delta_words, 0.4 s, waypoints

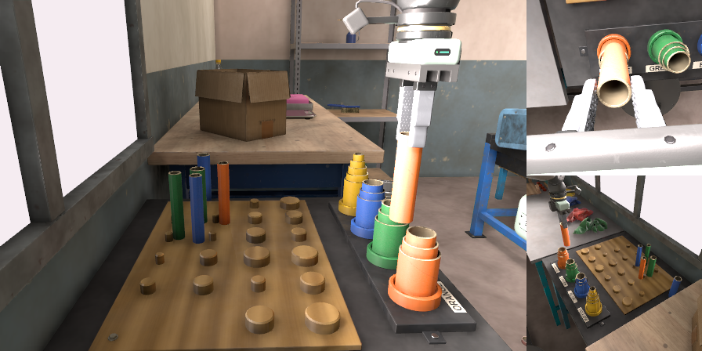R 200 105 519, 0 100 0, -4 0 100, 32. Base. Camera 363, 0 30 95, 100 0 0

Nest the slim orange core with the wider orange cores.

R right 30 down 10 near 3 tipaway 0 close 2 B500500500
